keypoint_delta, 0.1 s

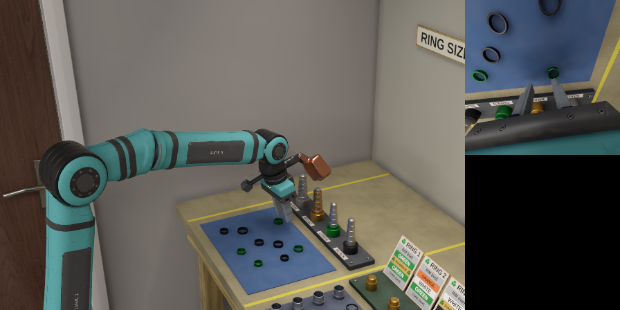R 103 960 1636, 19 98 10, -48 1 88, 36. Camera 999, -2 43 90, 100 4 0

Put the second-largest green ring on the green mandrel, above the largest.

R482505518501501503498500502
